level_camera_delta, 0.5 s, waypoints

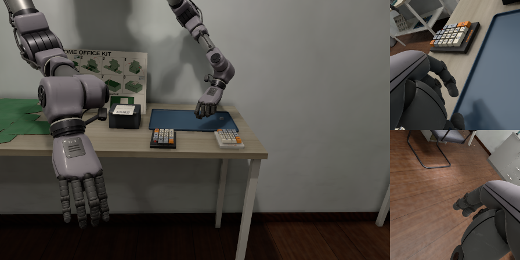R -189 367 490, 0 100 0, 57 0 -82, 96, tips 15 -12 123, 26 105 124, 5 106 125, -16 106 122, -40 102 103. L 68 413 1152, 1 100 1, 58 -1 81, 12, tips 16 -27 108, 23 -65 110, 5 -43 74, -11 -40 66, -27 -37 59. Base. Camera 460, 2 38 93, 100 -6 0

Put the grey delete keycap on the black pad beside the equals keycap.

R499500500 L577508609500561501501t500500501i500500500m500500499r500500500l500500500 B500500500
